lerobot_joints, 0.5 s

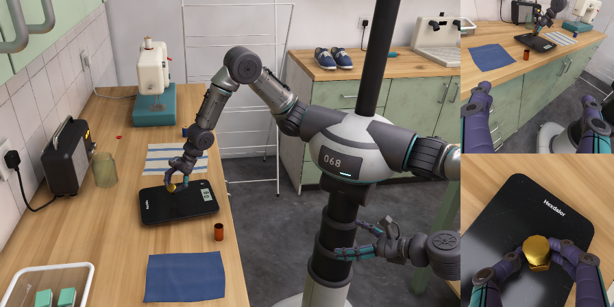R joints 148 21 -27 116 -14 6 67, 340 -387 66, 47 -25 -85, -2 -96 27, 19, tips 0 -15 95, 8 14 96, -8 17 97. L joints 127 56 39 102 6 -55 -6, 332 120 163, -4 -93 -36, -99 0 10, 83, tips 0 50 96, 8 -49 97, -8 -49 97. Torso joints 342. Camera 898 252 671, -68 -53 -51, -61 79 0
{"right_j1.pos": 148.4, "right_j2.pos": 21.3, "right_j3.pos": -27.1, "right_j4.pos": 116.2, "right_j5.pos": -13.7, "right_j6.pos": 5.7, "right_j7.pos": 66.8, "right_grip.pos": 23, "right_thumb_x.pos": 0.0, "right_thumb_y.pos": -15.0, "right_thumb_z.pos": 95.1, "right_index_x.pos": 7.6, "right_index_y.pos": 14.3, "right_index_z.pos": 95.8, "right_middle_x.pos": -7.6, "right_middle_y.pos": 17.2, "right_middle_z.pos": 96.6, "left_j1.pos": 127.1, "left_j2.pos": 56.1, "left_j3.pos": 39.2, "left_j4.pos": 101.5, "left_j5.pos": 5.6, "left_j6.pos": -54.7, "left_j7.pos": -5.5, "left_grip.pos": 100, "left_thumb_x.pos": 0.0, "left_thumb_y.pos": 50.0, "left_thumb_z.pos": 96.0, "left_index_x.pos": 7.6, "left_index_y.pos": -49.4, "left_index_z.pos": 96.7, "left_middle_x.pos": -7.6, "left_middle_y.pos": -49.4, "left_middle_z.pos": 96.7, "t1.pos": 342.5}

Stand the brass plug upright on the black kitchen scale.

{"right_j1.pos": 145.2, "right_j2.pos": 22.3, "right_j3.pos": -28.2, "right_j4.pos": 125.4, "right_j5.pos": -10.6, "right_j6.pos": 33.2, "right_j7.pos": 77.1, "right_grip.pos": 6, "right_thumb_x.pos": 0.0, "right_thumb_y.pos": 2.0, "right_thumb_z.pos": 87.3, "right_index_x.pos": 7.6, "right_index_y.pos": 1.9, "right_index_z.pos": 91.2, "right_middle_x.pos": -7.6, "right_middle_y.pos": 0.2, "right_middle_z.pos": 90.6, "left_j1.pos": 127.1, "left_j2.pos": 56.1, "left_j3.pos": 39.2, "left_j4.pos": 101.5, "left_j5.pos": 5.6, "left_j6.pos": -54.7, "left_j7.pos": -5.6, "left_grip.pos": 100, "left_thumb_x.pos": 0.0, "left_thumb_y.pos": 50.0, "left_thumb_z.pos": 96.0, "left_index_x.pos": 7.6, "left_index_y.pos": -49.4, "left_index_z.pos": 96.7, "left_middle_x.pos": -7.6, "left_middle_y.pos": -49.4, "left_middle_z.pos": 96.7, "t1.pos": 342.8}
